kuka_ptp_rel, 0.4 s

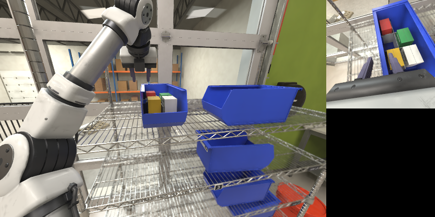R joints -43 121 36 79 100 112 -41, 729 -9 701, 72 -1 -69, -1 -100 1, 45. Torso joints 674. Base. Head -10 17. Camera 262 -16 712, 94 -17 -29, -18 -98 0

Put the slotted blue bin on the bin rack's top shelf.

PTP_REL {A1 -13.94, A2 1.49, A3 -8.91, A4 15.57, A5 -9.47, A6 -2.70, A7 -9.41}
